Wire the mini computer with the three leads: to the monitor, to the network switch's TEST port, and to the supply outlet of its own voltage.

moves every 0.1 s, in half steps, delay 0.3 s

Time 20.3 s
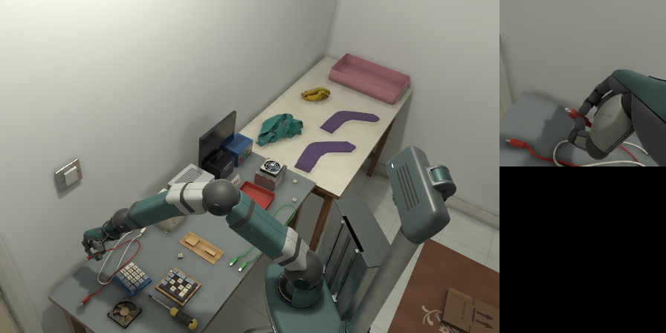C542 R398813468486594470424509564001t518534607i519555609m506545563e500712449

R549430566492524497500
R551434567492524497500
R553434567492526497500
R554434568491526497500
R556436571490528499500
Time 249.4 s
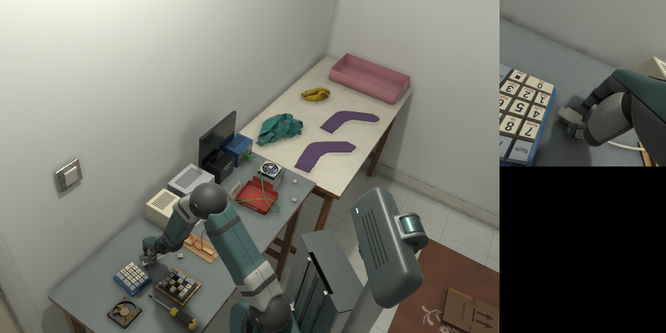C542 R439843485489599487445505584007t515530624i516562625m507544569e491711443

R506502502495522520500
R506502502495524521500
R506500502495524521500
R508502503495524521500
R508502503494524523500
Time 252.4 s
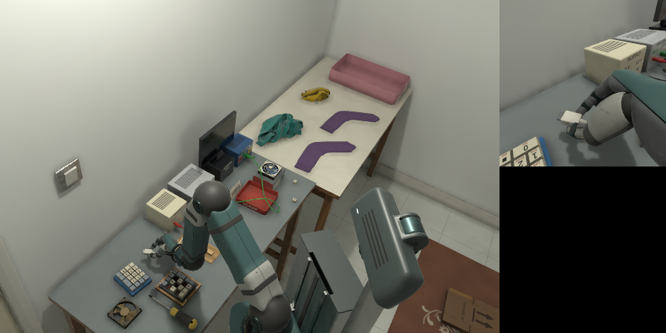C542 R441833487428570501501500600007t516531624i515561625m507545563e493712446

R512484502501500498500t501516495i503483494
R526470505500502494500t501517495
R540452506501502492500i503483494
R549440507501504490500t501517494
R554434509500504487500
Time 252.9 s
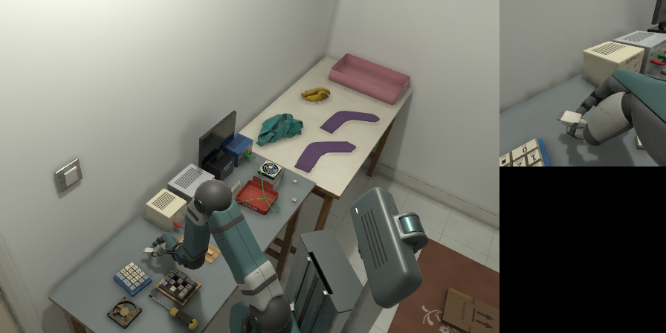C542 R443830488429571501502500600006t516531624i516561625m507545563e494711445

R555432511498504487500
R554434510500504489500
R550438509500504489500
R540452508499504491500
R528468504498502493500
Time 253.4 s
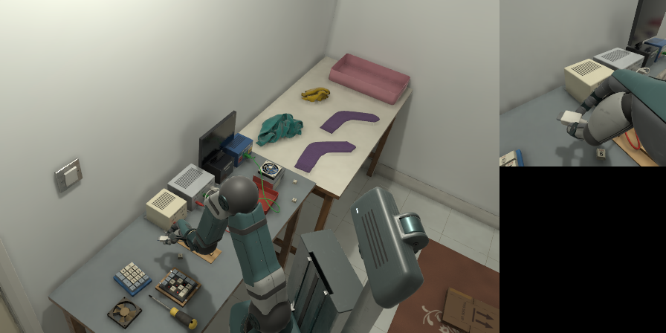C542 R457814490437577504505499600006t516532624i516561625m507545563e510695434

R516484503
hold
hold
hold
hold
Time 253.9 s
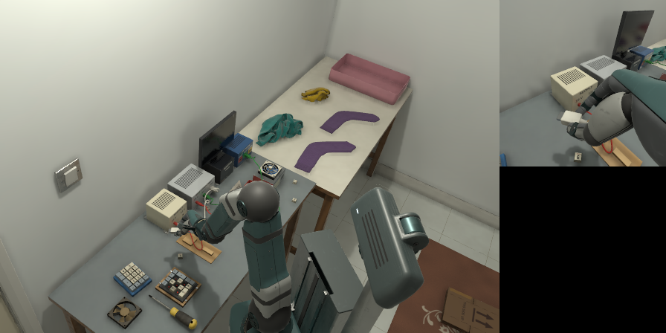C542 R465804492442581505508499600006t516532624i516561625m507545563e521688423

hold
B500500496
B500500484
B500500466
R501500503 B500500451
B500500444
B500500448
B500500460
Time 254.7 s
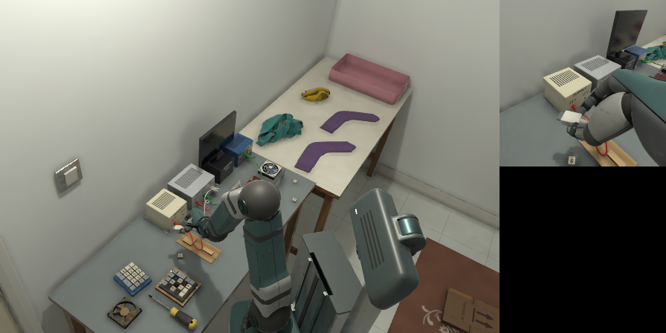C542 R470804496442581508512499599006t516532624i516561625m507545563e522688425

B500500478
hold
R498500499
hold
hold
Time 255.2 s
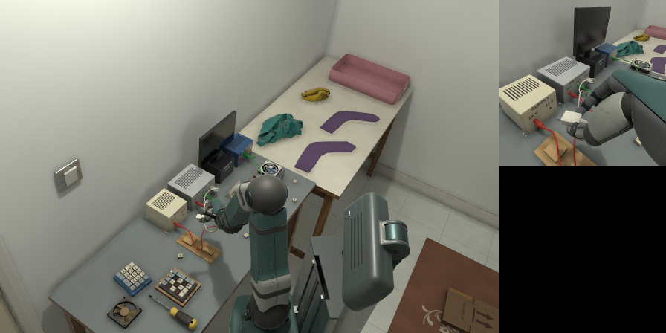C542 R486804508444581517529499596006t516532624i516561625m507545563e526688430

hold
R520488505498506499500
R543474511498510499500
R564462516496516499500
R577454521494520498500
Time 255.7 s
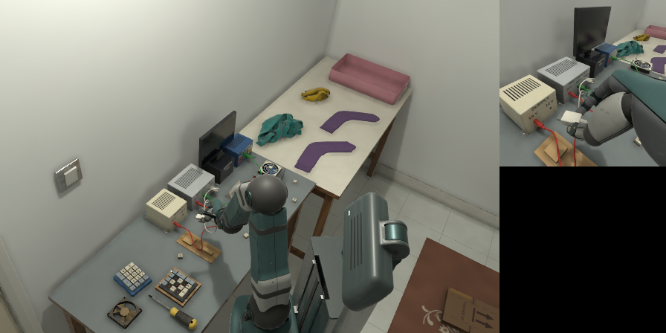C542 R486804508444581517528499596006t516532624i516561625m507545563e526688430

R585450524494522498500
R589450525496522499500
R594458529496524499500
R596468536496524499500
R595488544498524499500
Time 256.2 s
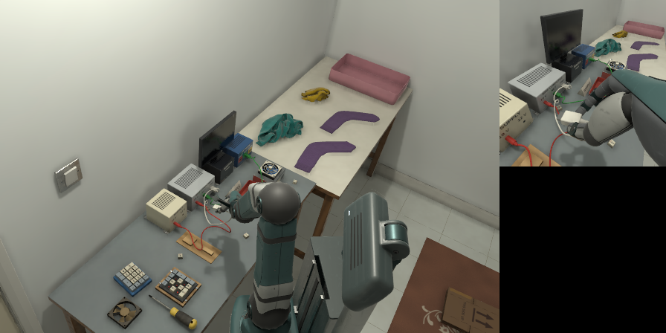C542 R503794513448582522543503590006t516532624i516561625m507545563e533684419

R590508551500522500500
R581532558502520501500
R574548562504518501500
R563556567506514502500
R555556572506512500500
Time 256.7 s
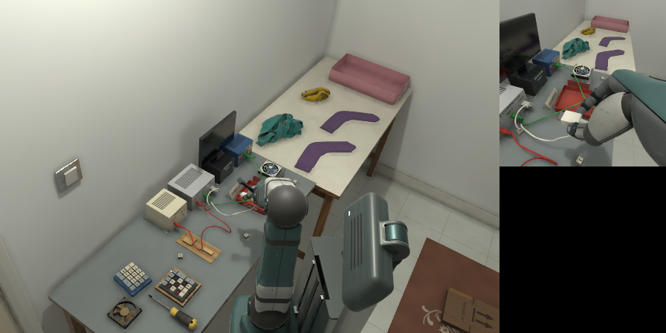C542 R527788524453583531561505579006t516532624i516561625m507545563e536684419

R549552579508510501500
R542548585508508501500
R534542590509506499500
R526538594511504500500
R513538596511500500500
